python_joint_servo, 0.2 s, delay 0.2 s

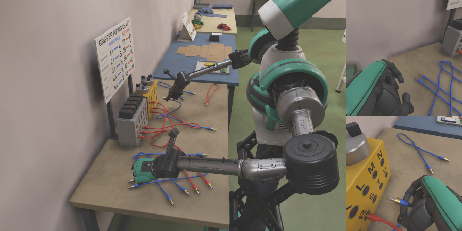R joints 35 58 -54 98 25 -78 146, 518 -375 82, 51 17 -84, -4 -97 -22, 1, tips 17 35 106, 19 57 107, 7 45 63, -10 42 56, -22 41 51. L joints 70 92 -91 111 107 -26 11, 434 322 180, -1 -50 -87, -100 3 -1, 13, tips 18 -27 106, 17 -67 108, 6 -43 74, -10 -40 66, -22 -39 59. Torso joints 391. Base. Camera 237 953 818, 15 -84 -53, -98 -18 0
right.servo_j([0.614, 1.019, -0.938, 1.711, 0.439, -1.360, 2.550])
right.gripper.move(0.001)
right.move_thumb(0.017, 0.035, 0.106)
right.move_index(0.019, 0.057, 0.107)
right.move_middle(0.007, 0.045, 0.063)
right.move_ring(-0.010, 0.042, 0.056)
right.move_little(-0.022, 0.041, 0.051)
left.servo_j([1.225, 1.601, -1.585, 1.934, 1.862, -0.460, 0.197])
left.gripper.move(0.013)
left.move_thumb(0.018, -0.027, 0.106)
left.move_index(0.017, -0.067, 0.108)
left.move_middle(0.006, -0.043, 0.074)
left.move_ring(-0.010, -0.040, 0.066)
left.move_little(-0.022, -0.039, 0.059)
torso.move(0.391)
base.move(0.000, 0.000, 0.000)

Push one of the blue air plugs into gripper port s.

right.servo_j([0.640, 0.953, -0.944, 1.608, 0.424, -1.329, 2.513])
right.gripper.move(0.000)
right.move_thumb(0.020, 0.055, 0.093)
right.move_index(0.023, 0.037, 0.094)
right.move_middle(0.007, 0.044, 0.063)
right.move_ring(-0.010, 0.043, 0.056)
right.move_little(-0.022, 0.042, 0.051)
left.servo_j([1.225, 1.598, -1.585, 1.930, 1.865, -0.461, 0.195])
